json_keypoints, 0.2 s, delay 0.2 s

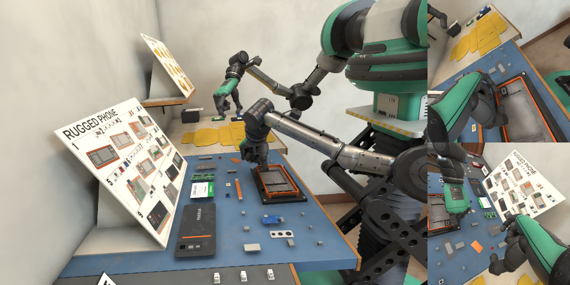R 449 -198 166, -11 12 -99, 74 67 0, 36, tips 15 12 112, 16 82 113, 6 43 74, -10 40 66, -21 39 60. L 375 -24 29, -10 5 -99, -10 99 6, 19, tips 17 -23 107, 17 -71 108, 7 -44 75, -10 -40 66, -21 -39 60. Base. Camera 500 627 349, 2 -95 -32, -100 0 -8
{"right": {"points": [461.9, -211.8, 284.9, 428.2, -216.5, 166.4, 469.6, -178.7, 166.4], "thumb": [15.5, 11.8, 112.0], "index": [15.5, 82.3, 113.1], "middle": [6.4, 43.4, 73.9], "ring": [-9.6, 40.4, 66.0], "little": [-21.0, 39.2, 59.6]}, "left": {"points": [387.2, -29.4, 147.8, 373.3, -4.3, 29.7, 377.3, -43.0, 27.4], "thumb": [17.1, -23.5, 107.3], "index": [16.7, -71.2, 107.9], "middle": [6.5, -43.8, 74.6], "ring": [-9.6, -40.1, 65.7], "little": [-20.9, -39.4, 59.5]}, "base": [0.0, 0.0, 0.000]}

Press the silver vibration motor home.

{"right": {"points": [461.6, -211.5, 285.1, 428.1, -216.1, 166.7, 469.2, -178.5, 166.7], "thumb": [15.4, 11.7, 112.0], "middle": [6.3, 43.6, 73.3], "ring": [-9.7, 40.5, 66.0], "little": [-20.8, 39.2, 59.2]}, "left": {"points": [373.4, -17.5, 145.8, 361.9, 24.9, 30.7, 376.2, -28.5, 23.1], "thumb": [14.6, -11.7, 111.6], "index": [15.1, -81.5, 112.8], "middle": [6.5, -43.9, 74.7], "ring": [-9.7, -40.4, 65.3], "little": [-20.7, -39.3, 59.6]}, "base": [0.1, -0.1, 0.000]}
